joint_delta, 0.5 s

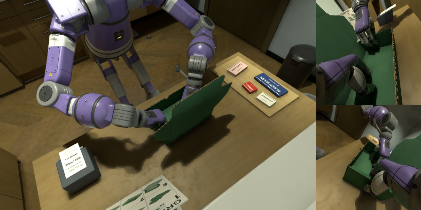R joints 79 42 -55 90 90 -70 -53, 508 -121 44, 0 1 -100, 7 100 1, 3, tips 15 39 123, 21 56 124, 4 58 123, -12 59 120. L joints 74 35 -58 99 56 -58 -4, 516 39 16, 1 -1 -100, -57 82 -2, 29, tips 16 -29 122, 21 -73 125, 4 -73 125, -13 -75 121. Torso joints 379. Base. Camera 874 -295 722, -53 29 -79, 58 81 -9

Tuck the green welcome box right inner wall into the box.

R555451414484387450590497t505535480i499479490m500491496r500498499 L495496493483500502490510t499508502i500499500m500499501r500500500 B500500500
